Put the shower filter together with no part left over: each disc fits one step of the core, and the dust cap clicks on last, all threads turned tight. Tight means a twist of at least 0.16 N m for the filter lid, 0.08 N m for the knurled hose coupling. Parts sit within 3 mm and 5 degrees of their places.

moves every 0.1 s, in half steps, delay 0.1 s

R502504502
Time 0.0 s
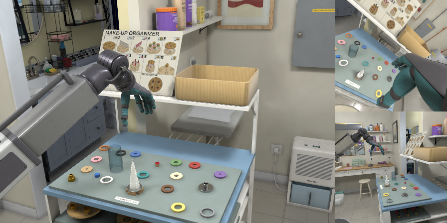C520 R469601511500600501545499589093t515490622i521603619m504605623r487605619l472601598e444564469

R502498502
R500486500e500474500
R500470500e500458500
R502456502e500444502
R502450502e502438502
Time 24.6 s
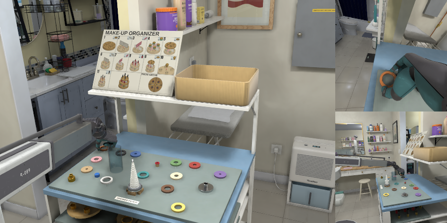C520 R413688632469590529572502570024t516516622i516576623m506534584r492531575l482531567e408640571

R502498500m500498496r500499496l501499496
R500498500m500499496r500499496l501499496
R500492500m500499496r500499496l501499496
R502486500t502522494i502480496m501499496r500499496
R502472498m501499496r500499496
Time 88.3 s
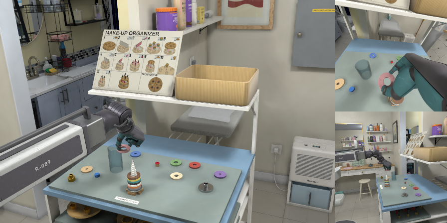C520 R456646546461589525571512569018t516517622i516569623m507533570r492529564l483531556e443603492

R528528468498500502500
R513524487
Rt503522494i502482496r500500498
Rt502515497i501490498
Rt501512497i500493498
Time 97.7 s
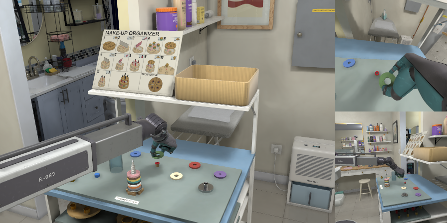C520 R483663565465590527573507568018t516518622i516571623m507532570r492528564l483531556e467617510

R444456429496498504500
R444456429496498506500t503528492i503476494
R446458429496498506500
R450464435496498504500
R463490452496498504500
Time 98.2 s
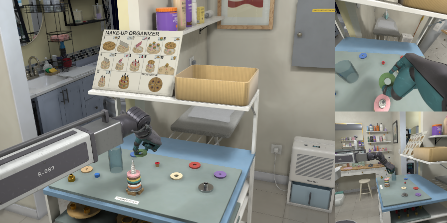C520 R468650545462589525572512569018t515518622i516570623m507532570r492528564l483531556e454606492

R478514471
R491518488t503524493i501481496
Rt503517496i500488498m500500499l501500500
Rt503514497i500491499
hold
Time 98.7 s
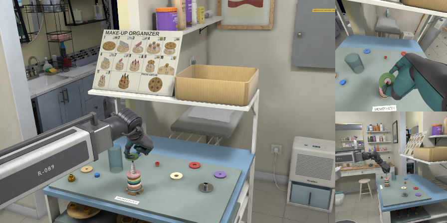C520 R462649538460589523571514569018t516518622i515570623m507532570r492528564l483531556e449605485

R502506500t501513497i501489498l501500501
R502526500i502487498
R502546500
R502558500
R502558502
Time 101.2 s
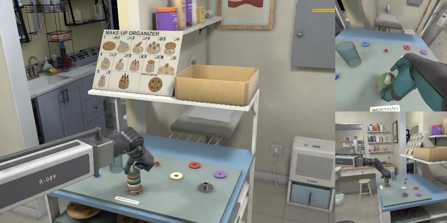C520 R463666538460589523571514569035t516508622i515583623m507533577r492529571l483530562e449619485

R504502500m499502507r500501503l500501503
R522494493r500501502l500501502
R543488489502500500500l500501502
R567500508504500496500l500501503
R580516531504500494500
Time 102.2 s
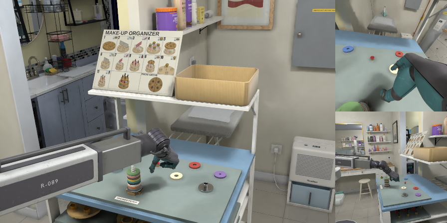C520 R488671548465590526571508570037t515508622i515586623m506536586r492531578l482532570e471624496

R565544552504500492500
R546542537504500496500
R527536522
R511522509502502498500
R502510502
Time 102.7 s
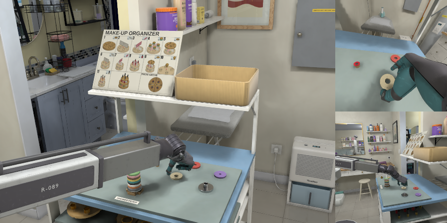C520 R502682560468590529571503570037t515508622i515586623m506536586r491531578l482532570e483634506

hold
hold
R500514500
R498526500
R500530502
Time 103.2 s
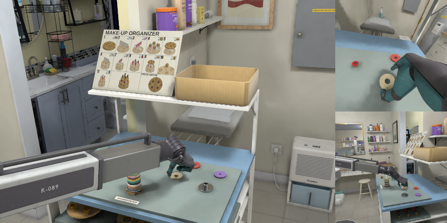C520 R502683560469590529572502569037t515508622i515586623m506536586r491531578l482532570e483636506

R500526502
R500518500
hold
hold
Rt499500500
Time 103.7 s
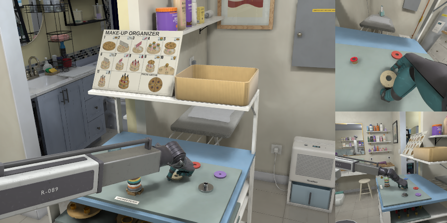C520 R502688560469590529572502569036t516509622i515586623m506536586r491531578l482532570e483640506

Rt499501500i500498500
Rt499504500i500494500
hold
Rt499504500i499494500
Ri499493500
Rt499504500
Rt499505500
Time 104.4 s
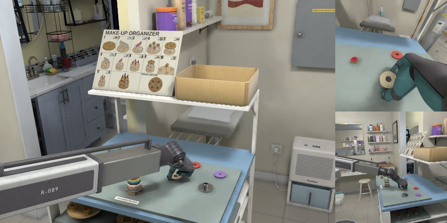C520 R502688560469590529572502569031t516510622i515578623m506536586r491531578l482532570e483639506

Rt499506500i500495500
Ri500495500
Rt499507500i500494500
Rt500506499i501495500
Rt500516497i502486498m500499497r500499497l500500498
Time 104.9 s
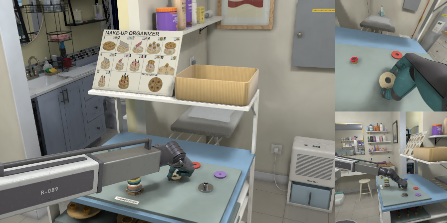C520 R502688560469590529572502569028t516511623i515574623m506536586r491531578l482532570e483639506

Rt501525494i503477495m501498496r500499496l501499496
Rt501527494i503474494m501498496r500499496
Rm500498496r500499496l502499496
R500504502m500498496r500499496l501500496
R500500502m500499496r500499496l501500496
R500496500m500499496r500499496l501500496
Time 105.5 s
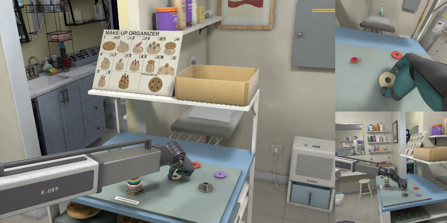C520 R502688560469590529572502569023t516514622i515572623m507533581r492530573l483531564e483639506

R500496500i503478494m500499496r500499496l501500496
R500490500t501519495i503483496m500499496r500499496
R498484500t502512497i502492498m500499496r500499496l500500497
R488472499t502510498i501495499m500499496r500500496
R474458496498500502500m500500497r500500496
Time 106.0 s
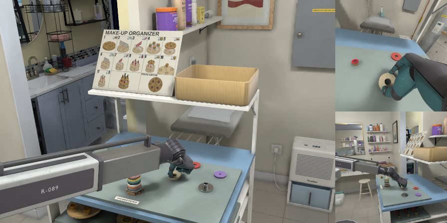C520 R502684560469590529572502569018t515517622i516569623m507532574r492528568l484531558e483637506

R457442490496500504500t502510498i500492499
R447432485496500506500t502513497i501489498m500501498
R443430479496500506500t502515497i501486498r500501498
R440434473496498506500t502518496i502483497
R438440466496498506500t502520495i502481496
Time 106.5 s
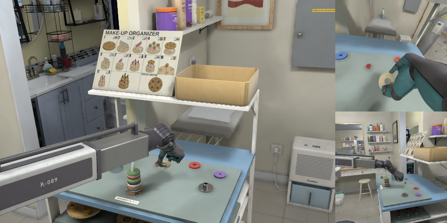C520 R490668557466590527572506569018t516517622i516570623m507532570r492528565l483531556e473622503

R436444462496500506500t503523494i503479495
R433448458496500506500
R433452454t503527493i503475494
R437456452498500504500
R441464455498500506500
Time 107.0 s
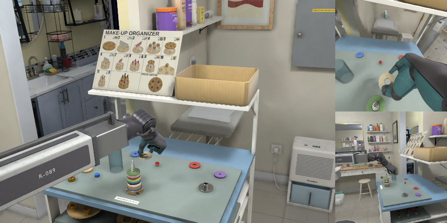C520 R473652545463589525572511569018t516517622i516569623m507532570r492529564l483531556e457608492

R456490469
R473514482498498502500t504528492i503477494
R490518495498498502500t503525493i502481495
Rt503517496i501489498m500500499
Rt502515497i501491499
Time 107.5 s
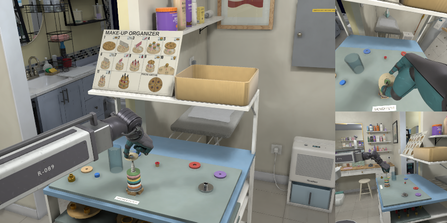C520 R462649538460589524571514569018t517516622i515568623m507532570r492529564l483531556e448605485

hold
R502506500t501513497
R504524502
R506542504
R504552502
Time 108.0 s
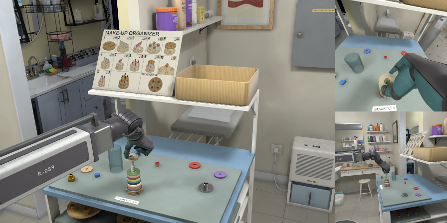C520 R463651538460589523571514569019t517517622i515569623m507532569r492529564l483531556e449607485

R502550502
R500540500
R502530502
R502524500
R502520500
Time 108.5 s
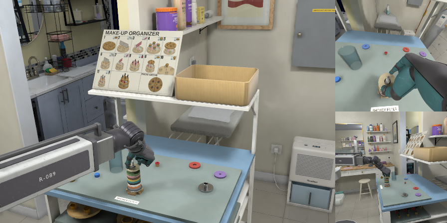C520 R463662538460588523571514569019t517516622i515569623m507532569r492529564l483531556e449615486

R500514500
hold
hold
Rt500511498i501492499
Rt500504500i500497500r500500499
Rt500499500i500501500r500500501
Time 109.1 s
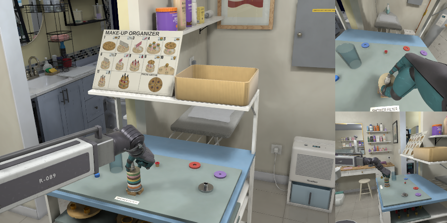C520 R463664538460589523571514569019t518516622i515569623m507532569r492529564l483531556e449617485

Rr499500500
Rt500499500i500501500r500500499
Rt500498500i500501500r500500499
Rt500496500i500503500
Rt499494500i500509500m500500504r500500503l500499503
Rt498493500i500513500m500501506r499501506l499500505
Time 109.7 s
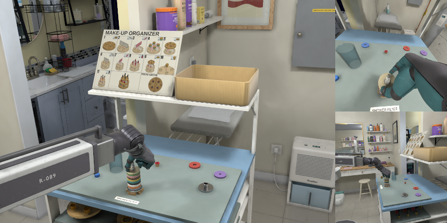C520 R463664538460589523571514569022t518514622i515571623m507532569r492529565l483531556e449617485

R502502502t498492499i500513499m499502512l499501510
Rt499496499i500508499m500502507l499501507
Rt499499500i500503500m500501504r500501503l500501504
R506502500t499502500m500501503r500501503l500501502
R524494495500502500500t500503500m499502507r500501503l500501502
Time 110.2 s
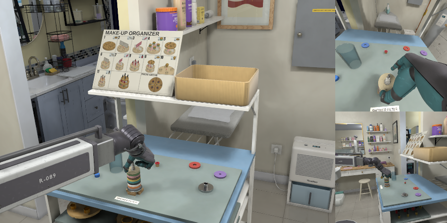C520 R463664538460589523571514569039t515506622i515586623m507534580r492530572l482531565e449617486

R546486493500506498500r500501503l500501502
R571494514502510498500t500502500m500501503r500501503l500501502
R586510539502514496500m500501501l500500504
R588522559502516496500r500500502
R582526567502516494500
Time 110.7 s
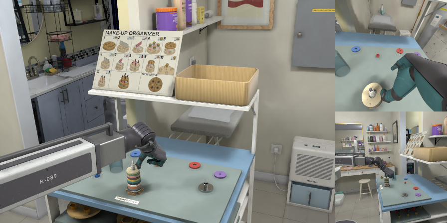C520 R477663541463589527576512564037t515509622i515586623m506536586r492531577l482533568e459616489

R580530569504514494500
R580532569504516494500
R580530569502516494500
R578530570502516494500
R578532570502516494500
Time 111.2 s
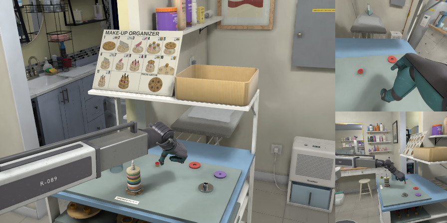C520 R499670559470590533584508554037t515509622i515586623m506536586r492531578l482532570e475623507

R578532570502516494500
R576534570502516494500
R570536564502514494500
R553536547502512494500
R532534528502508496500
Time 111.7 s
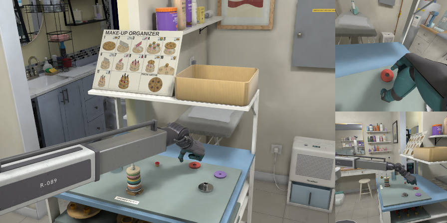C520 R519678578479590537591504542037t515509622i515586623m506536586r492531578l482532570e489631526

R513522513
hold
hold
hold
hold
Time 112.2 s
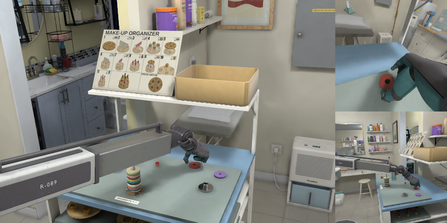C520 R523682582482590539592502539037t515509622i515586623m506536586r492531578l482532570e492635530

R498516500
R498528502
R498530502
R498526500
R500516500
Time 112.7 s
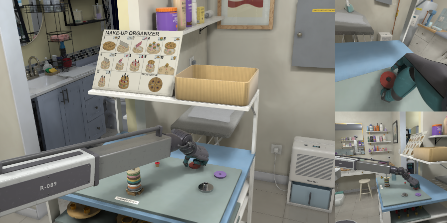C520 R523687582482590538592502539037t515509622i515586623m506536586r492531578l482532570e491639530

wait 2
Ri500497500
Rt500504500i500494500
Ri500496500
Ri500495500
Ri500492500
hold
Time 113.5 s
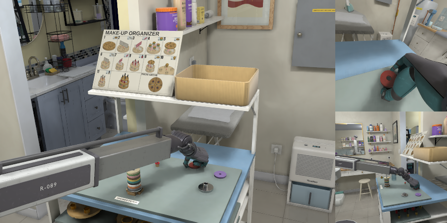C520 R523688582482590538592502539032t516511622i515581623m506536586r492531578l482532570e491640530

Rt499504500
Rt499504500i499495500
Rt499504500
Ri500497500
Rt501513498i502488499m500499497r500499497l501500498
Rt501522495i503478496m500498496r500499496l502499496
Rt501524494i503475495m500498496r500499496
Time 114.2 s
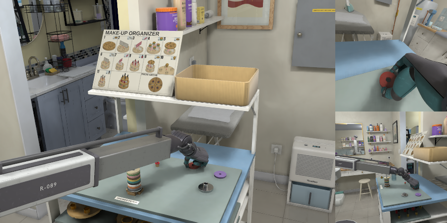C520 R523688582482590539592502539026t516514622i515575623m506536586r492531578l482532570e491640530

R500502502t501525494i503474494m500498496r500499496l502499496
R500500502m501498496r500499496l501499496
R500500500m501499496r500499496l501499496
R500496500t501522494i502478495m500499496r500499496l501499496
R500490500t502523494m500499496r500499496l501500497
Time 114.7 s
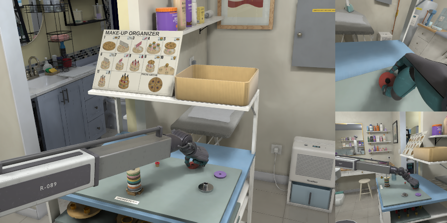C520 R523687582482590538592502539018t516518622i516570623m507533579r492530572l483530563e492639530

R498482500t503524493m500499496r500499496l501500497
R490470493500498500500t503521495i501484497m500499496r500499496
R477460483500496502500t503513497i500492499m500499496r500499496l500500498
R458454468500492502500t503510498i500494499m500500496r500500496l500501499
R441452455498488504500l500501499
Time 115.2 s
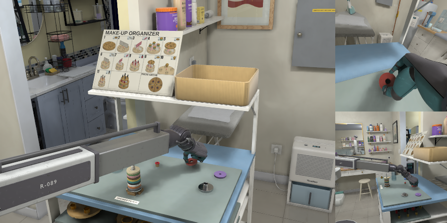C520 R520680580481590538592503540018t515518622i516570623m507532573r492528567l484530558e489633528

R431456448498486506500t501511498i501491499m500501498
R427458448498486504500t501513497i501488498r500501498
R427460448498486504500t501516496i502485497
R427460448498486506500t501518496i502483497r499501498
R427460448498486506500t501521495i502481496
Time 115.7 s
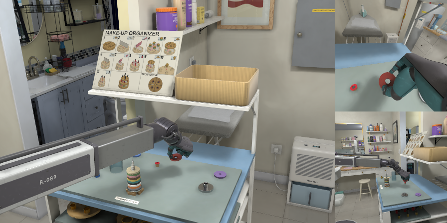C520 R502667567474590535586505550018t516518622i515571623m507533570r492529565l483531557e476621513

R427460446498486506500t502523493i502479495
R427460448498486506500
R427462448498486504500t503527492i503476494
R427462448496486504500
R427460448496486506500
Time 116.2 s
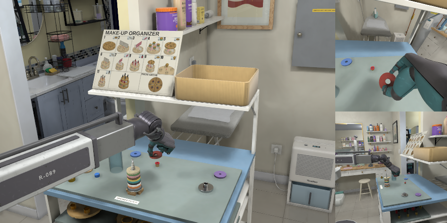C520 R482656552467589530579509560018t515518622i515570623m507533570r492529564l483531556e462611498

R427464448498486506500
R433472452498486506500
R450494465498490504500
R471516480498494502500
R490520493t503525493i503481496r500500498
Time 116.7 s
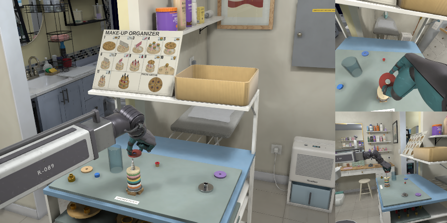C520 R464647539461589525572513568018t515518622i515569623m507533570r492529564l483531556e450604486

Rt503517496i502489498
R502504502t502514497i501491499
Ri501490499
hold
R500508502
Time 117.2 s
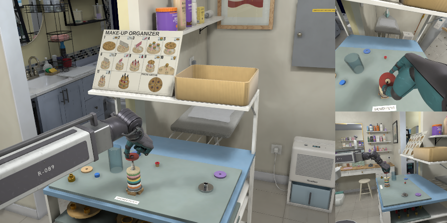C520 R462650538460589524571513569018t516519622i515572623m507533570r492529564l483531556e448605485

R500514502
R502520502
R502528502
R502538500
R502542500
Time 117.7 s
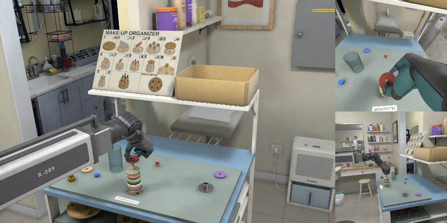C520 R462653538460589524571514569018t516519622i515572623m507533570r492529564l483531556e449608485

R502536502
R502526502
R500522500
R500520500
hold
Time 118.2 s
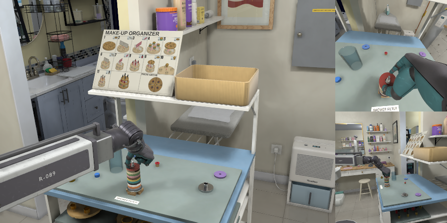C520 R462661538460589524571514569018t516519622i515572623m507533570r492529564l483531556e449615485

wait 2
Rt500510498i501491499r500500499
Rt500503500i500497500
Rt500499500i500501500r499500500l499500500
Rr499500500l499500500
Rt500499500i500501500r500500499l501500500
Rt500498500i500501500r501500500l501500500
Rt500496500i500503500
Rt500493500i500508500m500500504r500500503l500500502
Rt499492500i500510500m500501505l500500508
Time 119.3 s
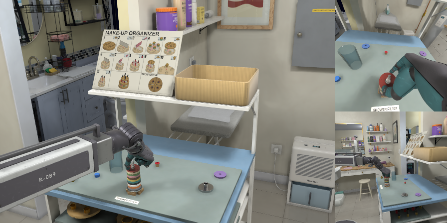C520 R462662538460589524571514569022t516516622i515574623m507533570r493529564l483531556e448615485

Rt499492500i500510499m499502511r499501509l500500506
Rt499496500m500501506l500501509
Rt500499500m500501504r499501504l500501505
R502502504t500501500m500501503r500501503
R501494524m499502507r500501503l500501502
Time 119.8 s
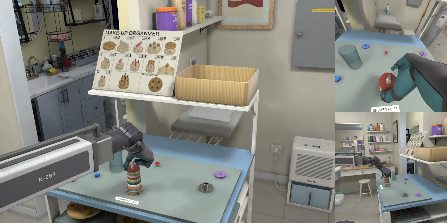C520 R462662538460589524571514569037t515508622i515586623m507534579r492530574l482531566e448616485

R503486548t500501500r500501503l500501502
R502494576502500498500m500501504l500501504
R502510598502498496500m500501502
R502522608502500496500r500500501
R502528608504500498500
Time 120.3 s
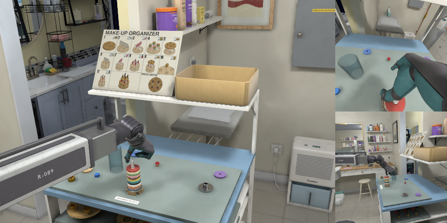C520 R462661553461589524571512569037t515509622i515586623m506536586r492531578l482532569e450615499

R500530608504500496500l500500501
R498528608504500496500
R494530607504500496500
R490534605504500496500
R486536605504500496500
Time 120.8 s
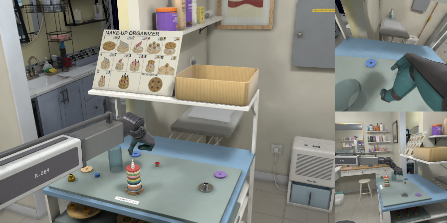C520 R461668582464590525571509570037t515509622i515586623m506536587r492531579l482532570e450621525

R482536601504500496500
R478542597504500494500
R477544589506500494500
R482542565
R488538539
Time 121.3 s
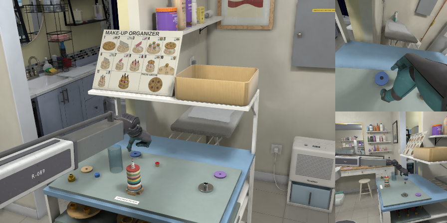C520 R456678608468591528571503571037t515509622i515586623m506536587r492531579l482532570e445630549

R497524516
hold
hold
hold
hold
